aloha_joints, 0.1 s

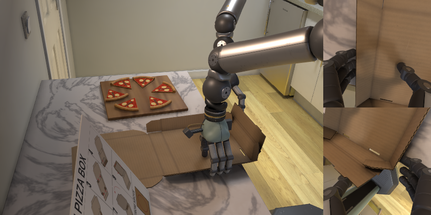R joints 90 55 -114 115 -41 7 -154, 456 -129 51, 1 52 -85, 53 -72 -44, 89, tips 0 -53 146, 23 54 146, 0 54 146, -23 54 147. L joints 95 9 -121 74 -68 11 -107, 587 100 25, 0 11 -99, 15 -98 -11, 80, tips 0 50 145, 23 -48 146, 0 -48 147, -23 -48 147. Torso joints 782. Base. Camera 873 828 667, -15 -85 -51, -99 17 1
[1.662, 0.161, -2.108, 1.284, -1.189, 0.186, -1.861, 0.64, 0.000, 0.050, 0.145, 0.023, -0.048, 0.146, 0.000, -0.048, 0.147, -0.023, -0.048, 0.147, 1.578, 0.952, -1.988, 2.005, -0.720, 0.123, -2.692, 0.71, 0.000, -0.053, 0.146, 0.023, 0.054, 0.146, 0.000, 0.054, 0.146, -0.023, 0.054, 0.147, 0.782, 0.000, 0.000, 0.000]

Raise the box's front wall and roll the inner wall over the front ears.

[1.639, 0.129, -2.096, 1.268, -1.242, 0.159, -1.710, 0.65, 0.000, 0.051, 0.145, 0.023, -0.048, 0.146, 0.000, -0.048, 0.147, -0.023, -0.048, 0.147, 1.571, 0.948, -1.982, 1.977, -0.701, 0.154, -2.726, 0.71, 0.000, -0.053, 0.145, 0.023, 0.054, 0.146, 0.000, 0.053, 0.146, -0.023, 0.054, 0.146, 0.782, 0.000, 0.000, 0.000]
